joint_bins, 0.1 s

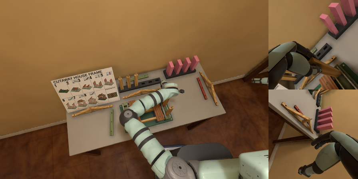R joints 34 57 -6 52 116 -88 -74, 539 -515 194, 36 -14 -92, 35 94 -1, 61, tips 13 3 104, 18 76 105, 3 76 105. L joints 68 51 -71 102 71 -88 105, 533 158 216, -5 -3 -100, -99 -15 5, 9, tips 13 -29 105, 18 -50 105, 3 -50 105. Torso joints 323. Base. Camera 104 376 1175, 42 -2 -91, -7 -100 -2

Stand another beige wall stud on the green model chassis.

128 128 128 128 128 128 128 191 128 128 128 128 128 128 128 128 128 128 128 128 128 128 128 128 0 128 128 128 128 128 128 128 128 128 128 128 128 128
